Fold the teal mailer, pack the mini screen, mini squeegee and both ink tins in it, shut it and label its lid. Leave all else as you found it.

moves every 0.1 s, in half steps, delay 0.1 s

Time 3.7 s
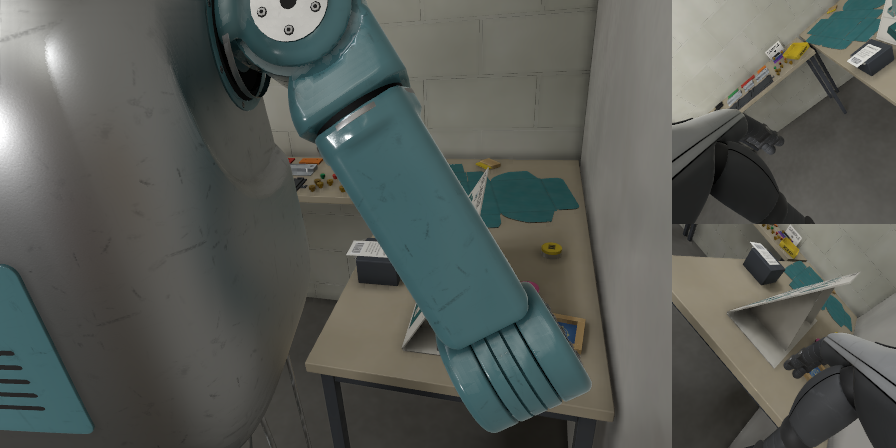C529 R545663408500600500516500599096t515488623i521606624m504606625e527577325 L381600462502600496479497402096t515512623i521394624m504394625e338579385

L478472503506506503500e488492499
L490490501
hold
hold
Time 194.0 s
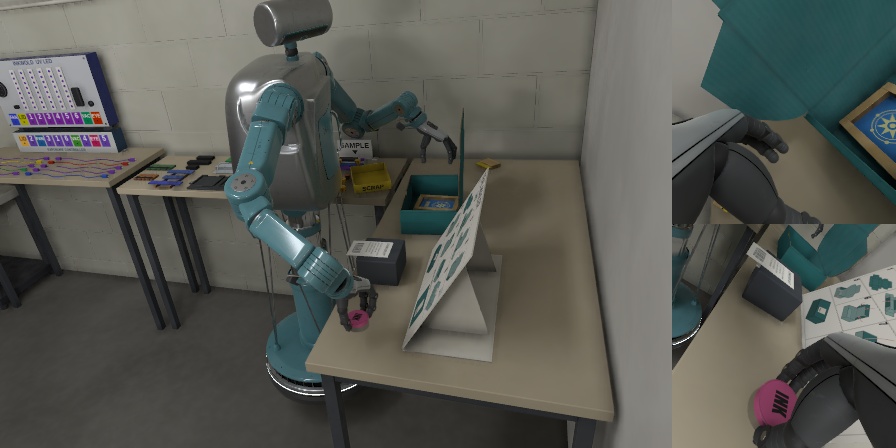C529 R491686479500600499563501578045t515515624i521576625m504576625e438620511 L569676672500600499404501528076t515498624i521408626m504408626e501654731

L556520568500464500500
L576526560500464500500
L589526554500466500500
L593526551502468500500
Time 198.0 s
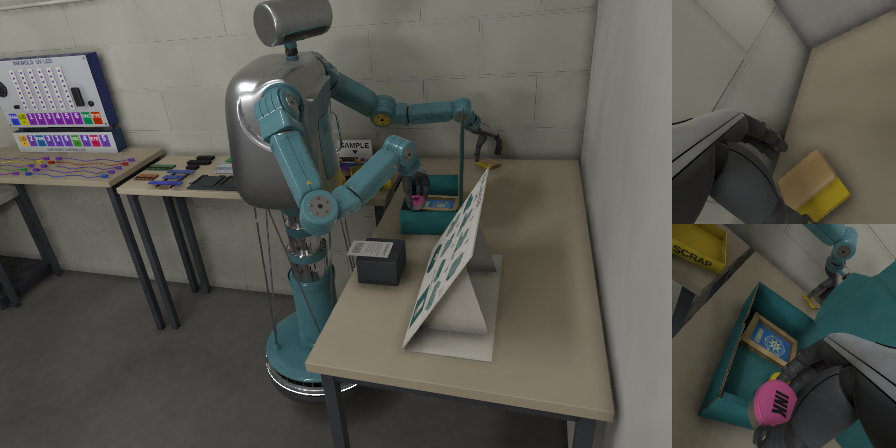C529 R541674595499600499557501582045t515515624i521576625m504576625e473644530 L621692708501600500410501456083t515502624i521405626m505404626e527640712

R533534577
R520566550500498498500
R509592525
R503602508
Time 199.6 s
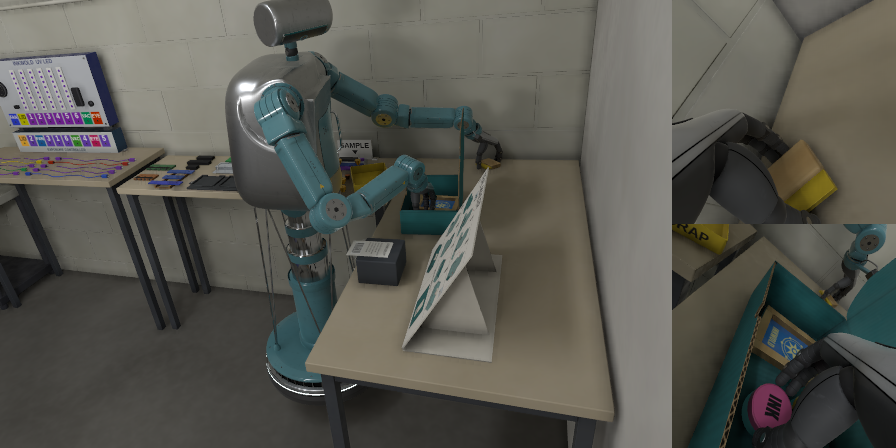C529 R547692610500600500556500583049t515513624i521578625m504578625e479654546 L622700707500600500410500456069t515495624i521411626m505411626e529639709

R495396491502506504500t500494500i500508500m500508500 Lt500496500i500504500m500505500
R489412475507516507500m500507500e506484481 Lt500496500i500504500m500505500
R481430458511524511500 Lt500496500i500504500m500505500
R476448448514530512500 Lt500501500i500499500m499500500
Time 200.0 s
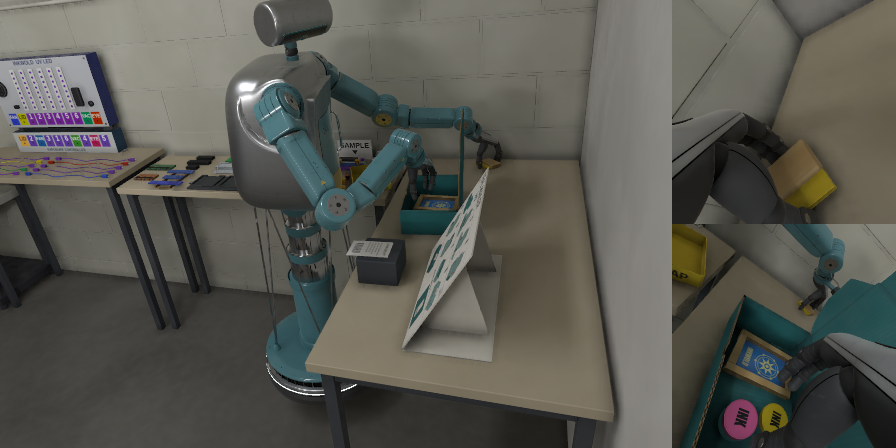C529 R545672606497600504563499578063t515508624i521586625m504586625e482649542 L622700707500600500410500456061t516492624i521415626m505415626e529639709

R478456446514532512500 Lt500493500i500503500m500502499
R478460446513532511500 Lt500486499i499508499m500504499
R478462446513532511500 L500498500t500480498i499512499m500506499
R475464445513532511500 L500488500m500507499
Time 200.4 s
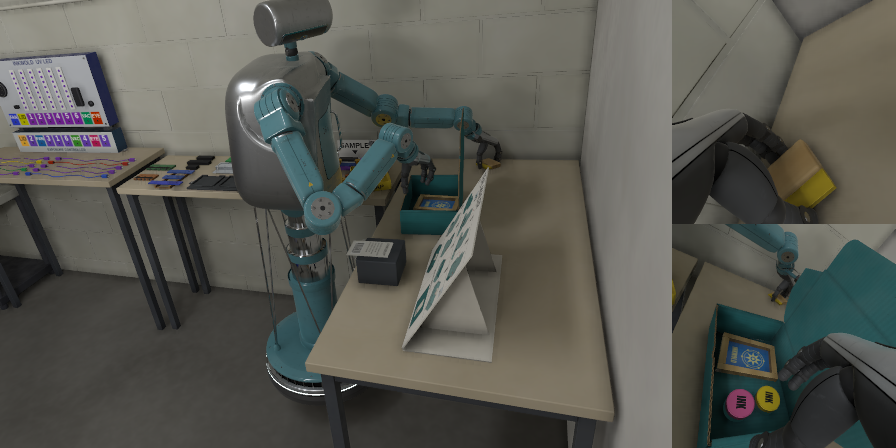C529 R539662595491598516580497561064t515507624i521586625m504586625e475647533 L622700707500600500410500456059t515490624i521416625m504416625e529639709

R475464443513532511500 L500472500t501480498i500513499m500508499
R475464441513532509500 L502446500
R475466439513534509500e444480468 L502430500m500508499
R474468437513534509500e440482473 L500448500
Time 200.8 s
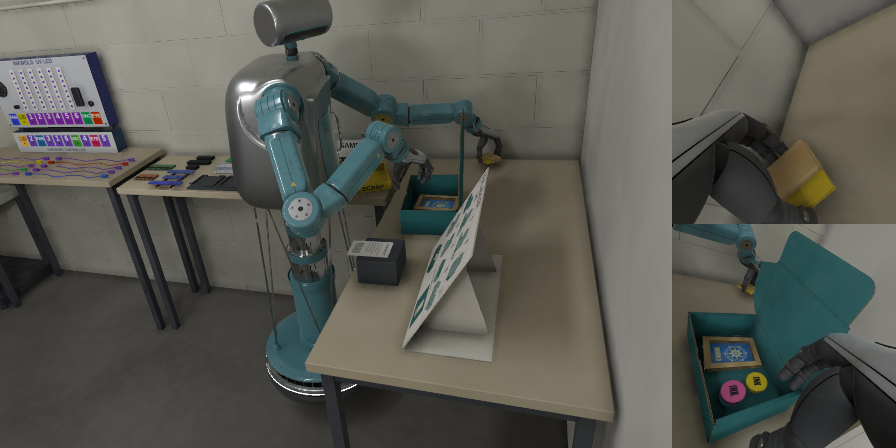C529 R534654583490596528592498539064t515507624i521586625m504586625e465642525 L622692707500600500410500456058t515490624i521416625m504416625e528640711

R476472432515532506500
R475476428514532502500 L500498500
R475480424516532500500
R472486421518532496500e418512518
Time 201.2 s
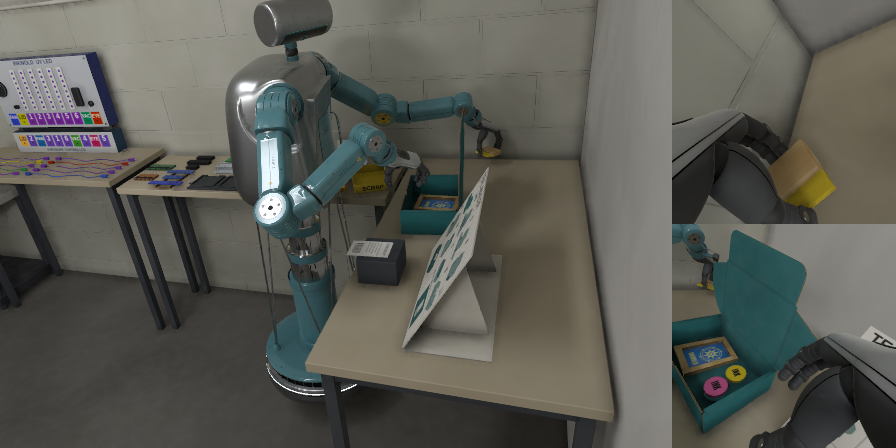C529 R529648569496591540599498515064t515507624i521586625m504586625e450638520 L622688707500600500410500456058t515490624i521417625m504416625e528639713

R474496414519530492500e418530540
R473510411521526487500e424540555
R475522406522522483500e435540562
R479534404524516481500e453540562
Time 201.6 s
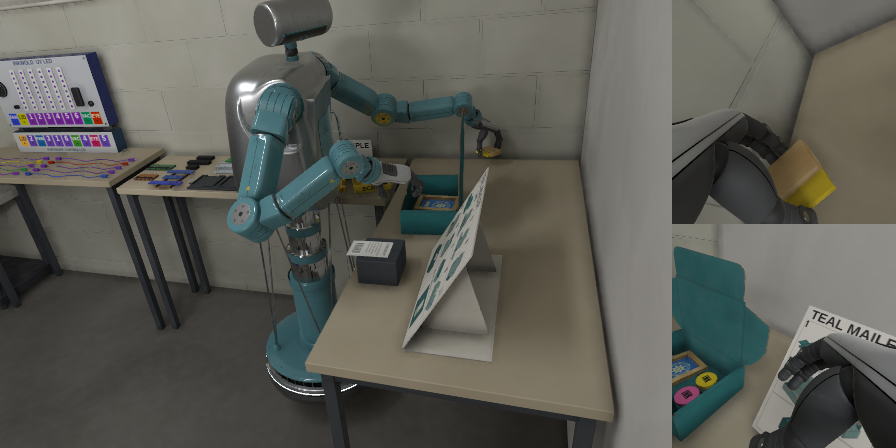C529 R524648551512584553599490494064t515507624i521586625m504586625e432643527 L622688707500600500410500456058t515490624i521417625m504416625e528639713

R483538411522512479500
R489526445514506486500
hold
R502502500
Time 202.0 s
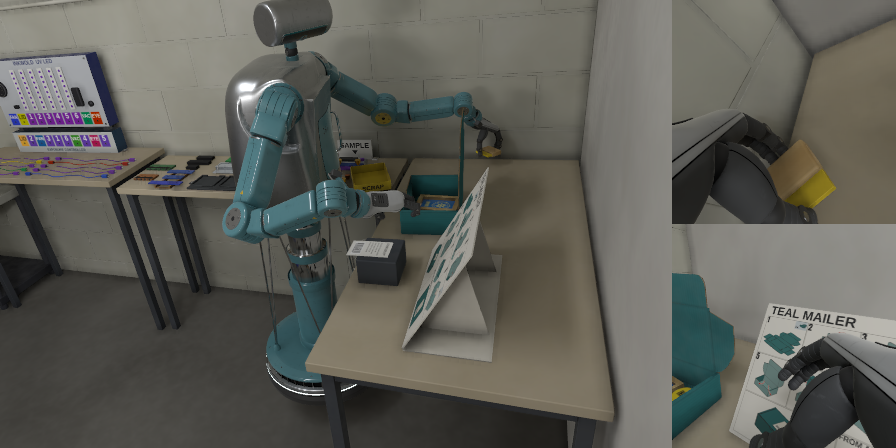C529 R521653537525573563597480485064t515507624i521586625m504586625e426650538 L622688707500600500410500456058t515490624i521417625m504416625e528639713

hold
R500500500 L494498497500502500500
L463492480500512500500e469528530
L427486464500524500500
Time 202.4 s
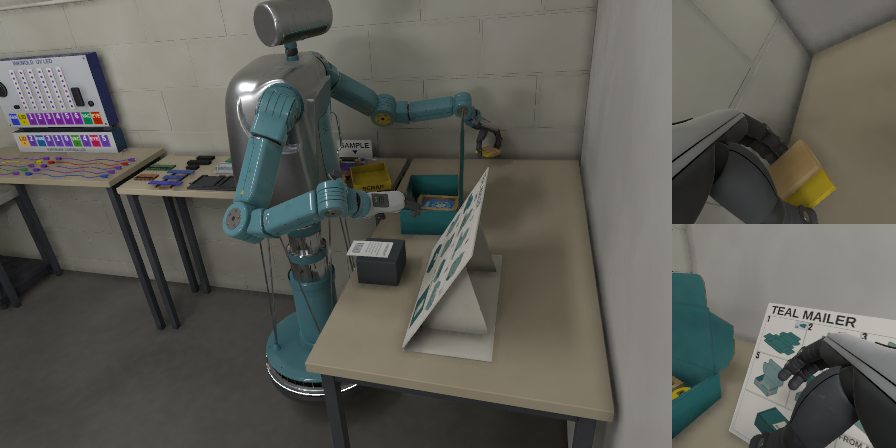C529 R521654537525574563597480485064t515507624i521586625m504586625e426650538 L621687706500600500409500458058t515490624i521417625m504416625e528640713

L408482455500530500500
L406480451500532500500
L406482451500532502500
L408482453500532502500
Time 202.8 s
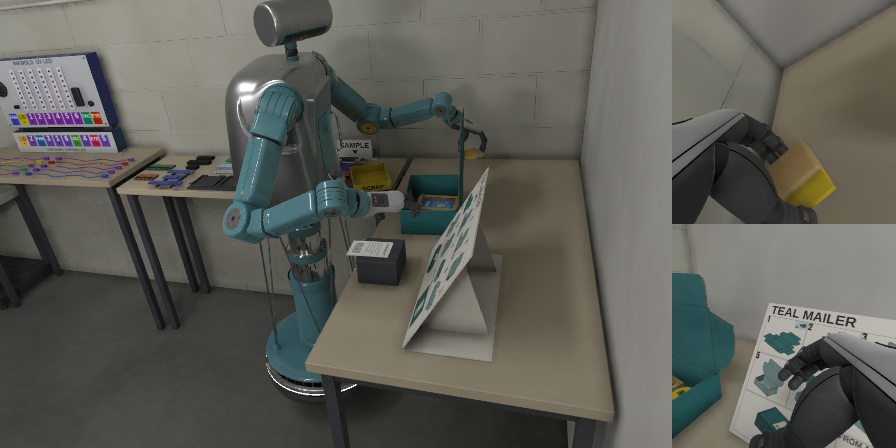C529 R521654537525574563597480485064t515507624i521586625m504586625e426650538 L602684697501600501402501478058t515490624i521417625m504416625e515650723

L408480453498532502500
L408480453498530502500
L408480453500528504500
L409480448500528504500
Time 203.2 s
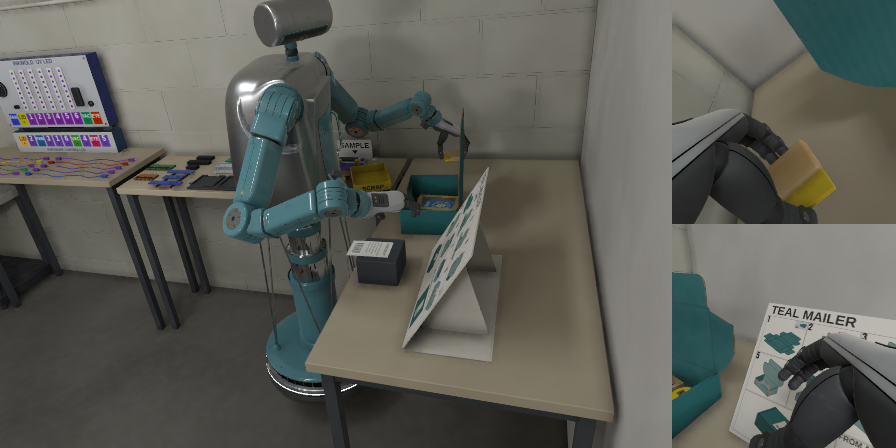C529 R521654537525574563597480485064t515507624i521586625m504586625e426650538 L582679687501600500400501501058t515490624i521417625m504416625e504654729

L413478444503522506500e484504504
L418478437505514507500
L425476430507508511500
L431476426508502513500
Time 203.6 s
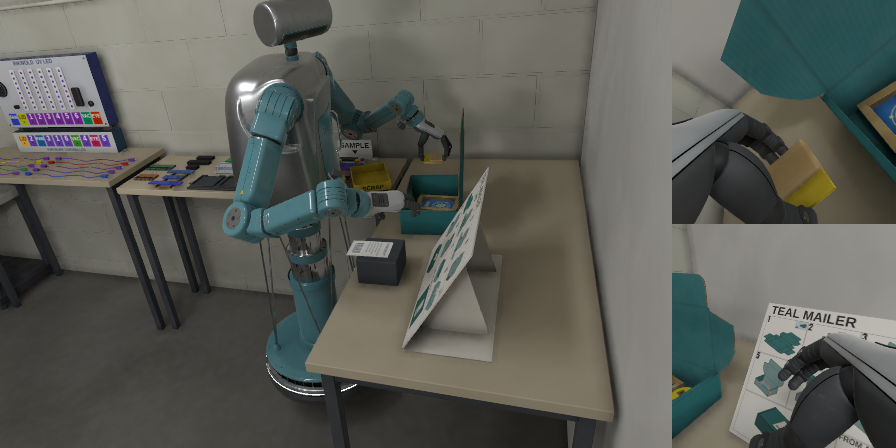C529 R521653537525574563597480485064t515507624i521586625m504586625e426650538 L564675674497600503401496515058t515490624i521417625m504416625e500656730

L434476421508498513500
L438476419507498511500e535504423
L450480419505500507500e575464467
L461486428505500505500e613418503
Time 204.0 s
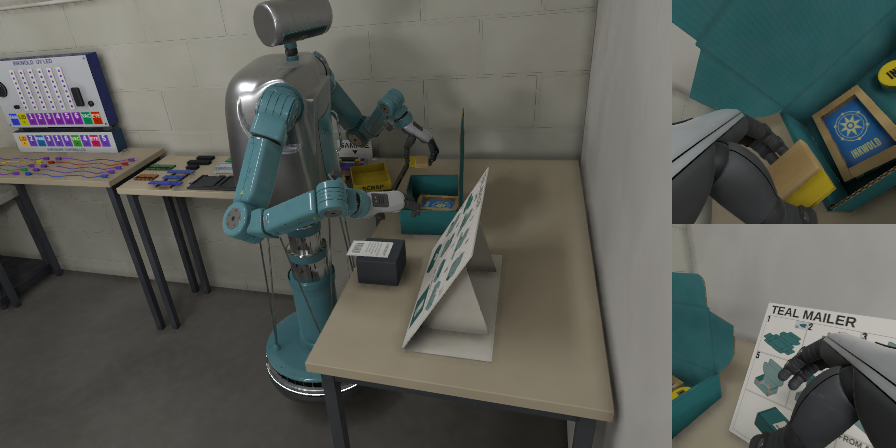C529 R521654537525574563597480485064t515507624i521586625m504586625e426650538 L550670657489599508402488514058t515490624i521417625m504416625e505658715

L468494435505498505500e612406493
L473498423502496504500e583428454
L481500406498496500500e556450425
L498508400496496496500e537464419
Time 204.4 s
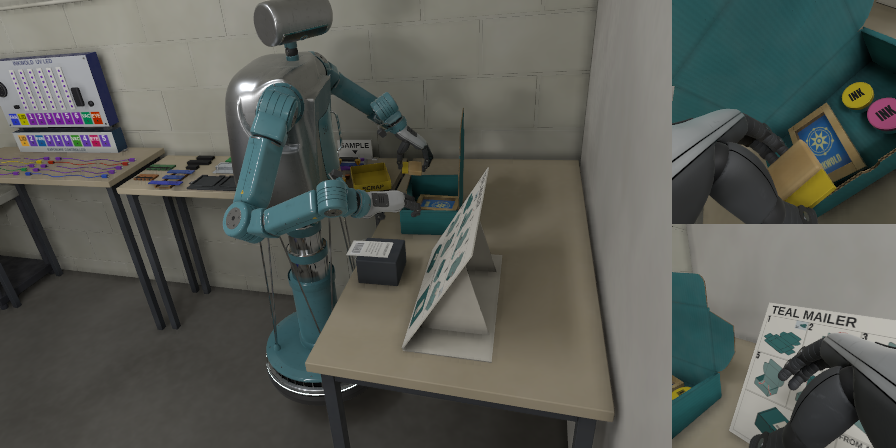C529 R521654537525574563597480485064t515507624i521586625m504586625e426650538 L543669641487598511402486512058t515490624i521417625m504416625e526642710

L514514400491496491500e529462424
L529520404488494487500e522462433
L536528411488494485500e507478441
L535544425488496487500e492502453
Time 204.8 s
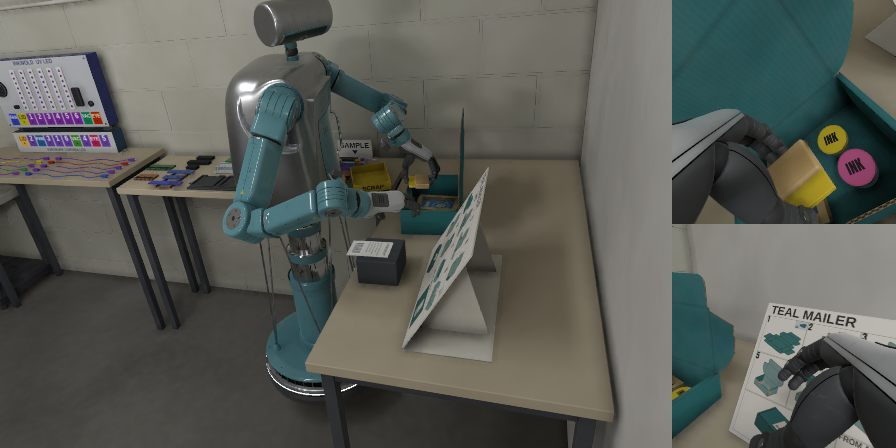C529 R521653537525574563597480485064t515507624i521586625m504586625e426650538 L546671622492599507401492509058t515490624i521417625m504416625e533634694

L530560444489498489500e482518468
L517582472e476530487
L507590493e476532499
L500570500e482526502
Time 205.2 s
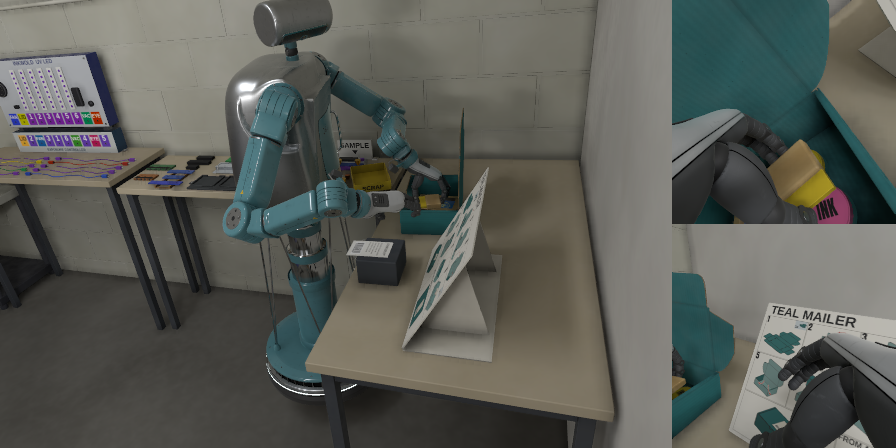C529 R521654537525574563597480485064t515507624i521586625m504586625e426650538 L552686610500600501400499507058t515490624i521417625m504416625e530636685

L500538502
L500514502
L500504502
hold
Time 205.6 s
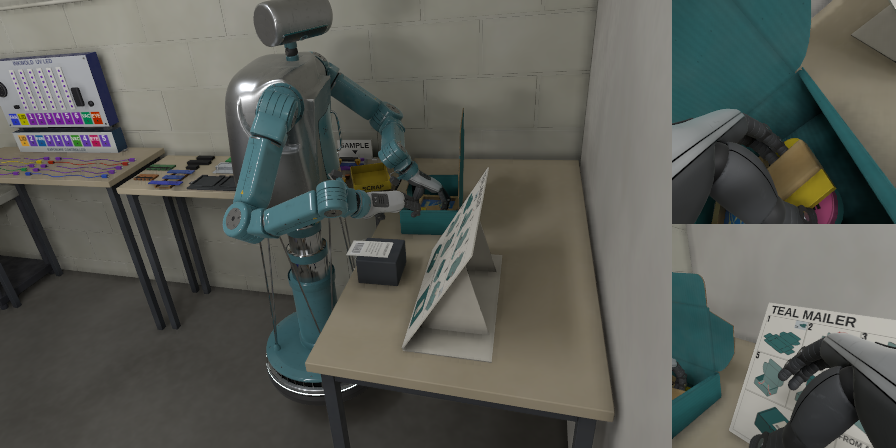C529 R521654537525574563597480485064t515507624i521586625m504586625e426650538 L552694610500600500400500507058t515490624i521417625m504416625e528639686

hold
Lt501487499i499508500m500505500
Lt500497500i500502500m500501500
Lt500501500i500499500m500499500
Lt500501500i500499500m500499500
Lt500501500i500498500m500498500
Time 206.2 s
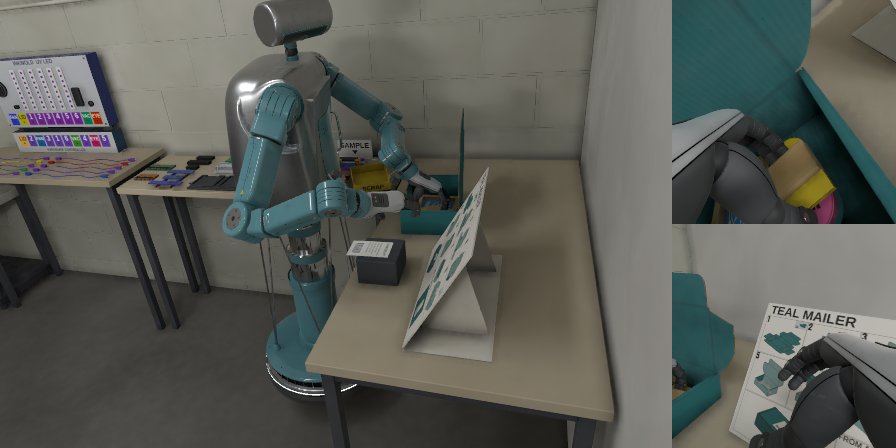C529 R521654537525574563597480485064t515507624i521586625m504586625e426650538 L552694610500600500400500507061t515491624i521416625m504415625e528639686

Lt500502500i500498500m500497500
Lt500507500i500494500m500493500
Lt500509500i500492500m500491500
Lt500507500
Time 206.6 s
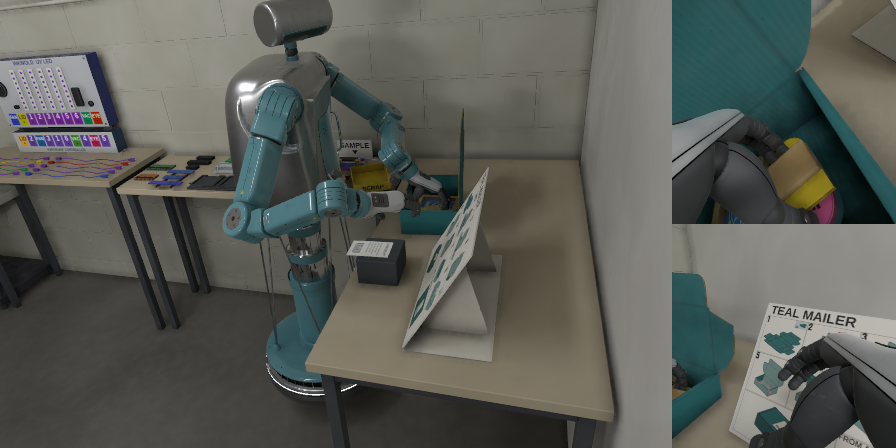C529 R521654537525574563597480485064t515507624i521586625m504586625e426650538 L552694610500600500400500507067t515494625i521412626m504412625e528639686

hold
Lm500499500
Lm500501500
L500486500
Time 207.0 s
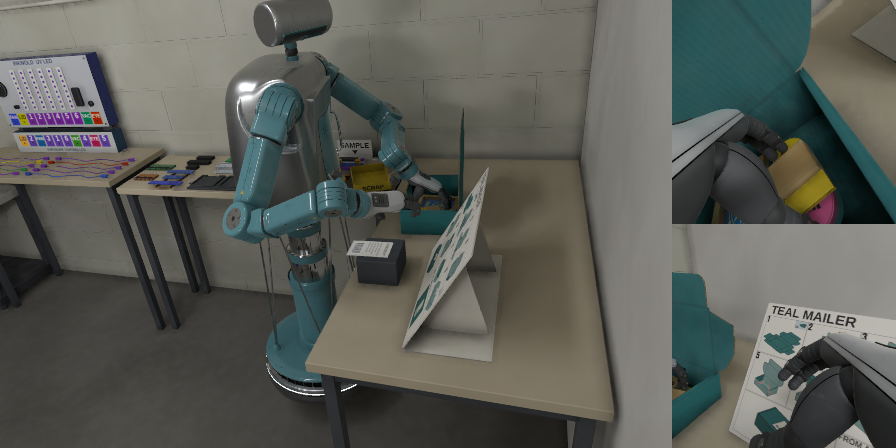C529 R521654537525574563597480485064t515507624i521586625m504586625e426650538 L552694610500600500400500507081t515501625i521406626m504405625e528639686

L500446498
L498410502
L494398517e528464513
L490402533e529464525
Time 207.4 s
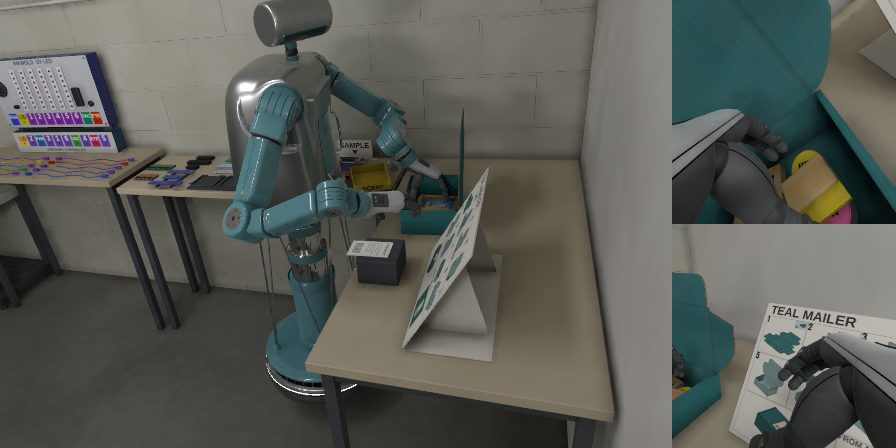C529 R521654537525574563597480485064t515507624i521586625m504586625e426650538 L552681611500600500400500507081t515501625i521406626m504406625e530636686

L484410552e525470537
L483426556e523470542
L490458537e515478526
Le507490507
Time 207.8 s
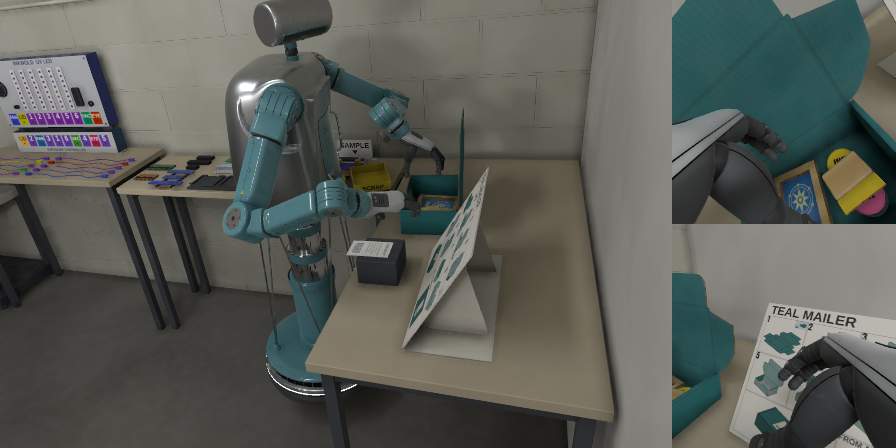C529 R521653537525574563597480485064t515507624i521586625m504586625e426650538 L549663621500600499400500507081t515501625i521406626m504406625e536630693

hold
hold
B498500500
B488498500
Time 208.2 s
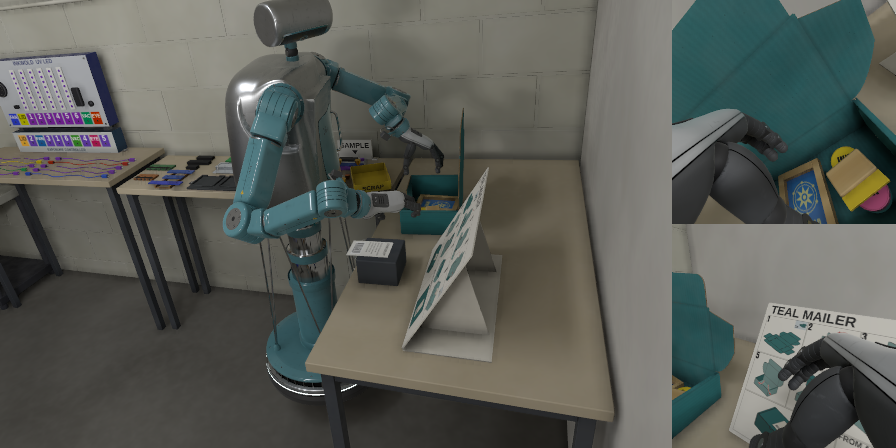C529 R521654537525574563597480485064t515507624i521586625m504586625e426650538 L549663621500600500400500507081t515501625i521406626m504406625e536628694

L498500500 B474494500
B464492501
B465493501
B477496500
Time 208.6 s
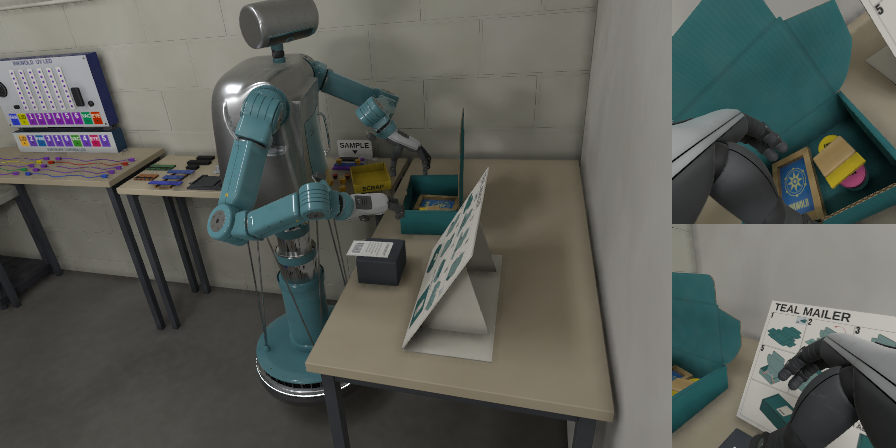C529 R509653536525574563597480485064t515507624i521586625m504586625e416650537 L536663621500600500400500507081t515501625i521406626m504406625e527628694

hold
hold
hold
hold
